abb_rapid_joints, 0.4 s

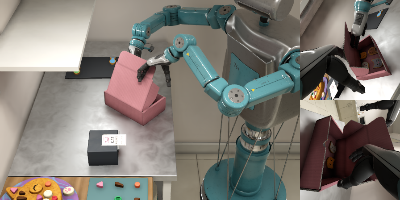R joints 69 62 -58 105 86 -43 -50, 580 -242 997, 58 0 -82, 23 96 16, 77, tips 15 1 124, 21 92 125, 5 92 125. L joints 88 5 -62 92 52 -87 30, 521 -77 1066, 11 5 -99, -71 70 -4, 96, tips 15 12 123, 20 -107 124, 4 -106 125. Torso joints 280. Base. Camera 1133 1158 2015, -34 -72 -60, -90 43 0
T_ROB_R: MoveAbsJ [68.9,62.2,-57.9,105.2,85.6,-42.5,-50.1], vmax, fine, tool0;
T_ROB_R: g_MoveTo 76.5;
T_ROB_R: Set_thumb [15.3,0.8,124.3];
T_ROB_R: Set_index [21.1,92.4,125.5];
T_ROB_R: Set_middle [4.8,92.3,125.0];
T_ROB_L: MoveAbsJ [88.1,4.9,-62.4,92.0,52.1,-86.9,29.8], vmax, fine, tool0;
T_ROB_L: g_MoveTo 96.0;
T_ROB_L: Set_thumb [15.4,11.7,122.9];
T_ROB_L: Set_index [20.5,-106.7,123.8];
T_ROB_L: Set_middle [4.2,-106.3,125.4];
Set_torso [280.3];
Set_base [0.0,0.0,0.0];

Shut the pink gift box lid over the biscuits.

T_ROB_R: MoveAbsJ [85.1,37.3,-60.3,65.8,97.3,-69.9,-67.0], vmax, fine, tool0;
T_ROB_R: g_MoveTo 76.3;
T_ROB_R: Set_thumb [15.6,0.9,124.3];
T_ROB_R: Set_index [21.1,92.7,124.8];
T_ROB_R: Set_middle [3.5,93.3,125.0];
T_ROB_L: MoveAbsJ [83.6,6.4,-64.8,97.0,49.5,-85.3,31.1], vmax, fine, tool0;
T_ROB_L: Set_thumb [15.3,11.3,122.9];
T_ROB_L: Set_index [22.3,-105.0,124.2];
Set_base [-0.1,0.0,0.0];
